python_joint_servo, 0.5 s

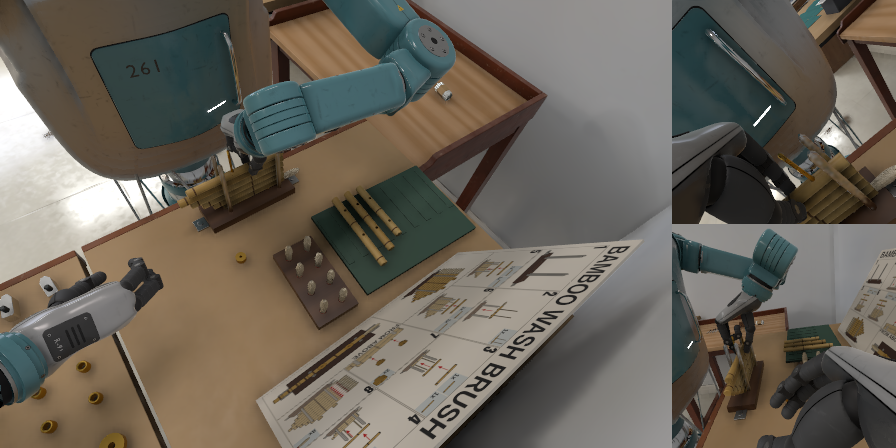R joints 97 59 -109 94 151 -71 -40, 375 -204 133, -71 27 -65, 35 94 0, 28, tips 15 26 124, 24 68 126, 6 68 125. L joints 75 18 -78 109 111 -97 -83, 274 38 101, -7 -2 -100, 100 6 -7, 2, tips 15 -35 125, 16 -59 126, 7 -45 63. Torso joints 263. Base. Camera 678 -138 586, -39 39 -84, 60 79 9
right.servo_j([1.699, 1.028, -1.897, 1.632, 2.631, -1.240, -0.699])
right.gripper.move(0.028)
right.move_thumb(0.015, 0.026, 0.124)
right.move_index(0.024, 0.068, 0.126)
right.move_middle(0.006, 0.068, 0.125)
left.servo_j([1.314, 0.312, -1.362, 1.908, 1.931, -1.700, -1.449])
left.gripper.move(0.002)
left.move_thumb(0.015, -0.035, 0.125)
left.move_index(0.016, -0.059, 0.126)
left.move_middle(0.007, -0.045, 0.063)
torso.move(0.263)
base.move(0.000, 0.000, 0.000)

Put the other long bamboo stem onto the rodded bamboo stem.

right.move_index(0.024, 0.068, 0.125)
left.gripper.move(0.009)
left.move_thumb(0.015, -0.029, 0.125)
left.move_index(0.016, -0.064, 0.126)
left.move_middle(0.007, -0.045, 0.064)
